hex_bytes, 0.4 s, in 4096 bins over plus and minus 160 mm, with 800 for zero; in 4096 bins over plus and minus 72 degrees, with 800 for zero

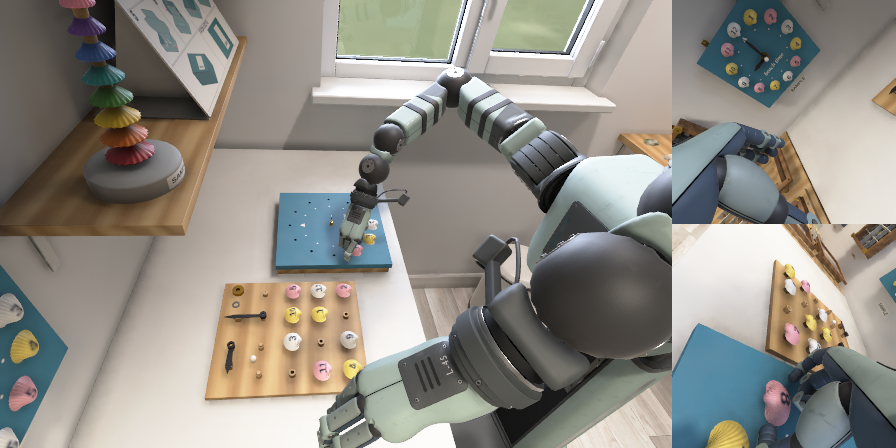R 86 640 613, 0 100 0, -44 0 -90, 31, tips 12 10 91, 13 70 91, 5 37 62, -8 34 55. L 66 338 124, 0 100 0, 98 0 19, 81, tips 13 10 103, 18 -89 104, 3 -89 105, -11 -90 102. Base. Camera 672, 4 67 74, 100 -7 0

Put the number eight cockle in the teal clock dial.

7FB7FD794800800800A537FD7DF7FE7F581A807800800808800800813800800800800800800000800800800800800800800800800800800800800800800
